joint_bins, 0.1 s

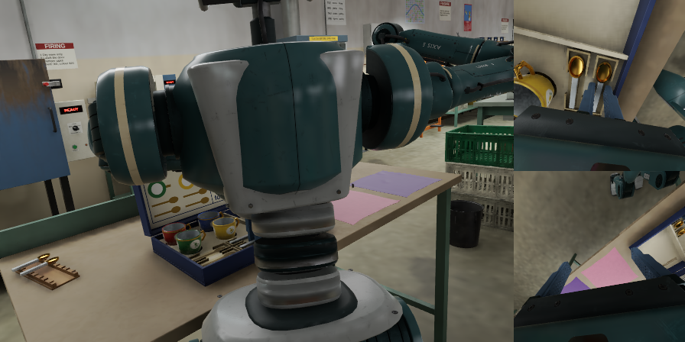R joints 150 87 -125 125 -73 108 -140, 305 -371 308, 0 0 -100, 0 100 0, 110. L joints 75 15 -101 107 -110 80 33, 337 -4 45, 1 0 -100, -88 -47 -1, 17. Torso joints 419. Base. Camera -557 139 449, 95 -18 -24, -20 -97 -10

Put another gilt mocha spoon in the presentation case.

128 128 128 128 128 128 128 255 128 128 128 129 129 128 128 56 128 128 128 128
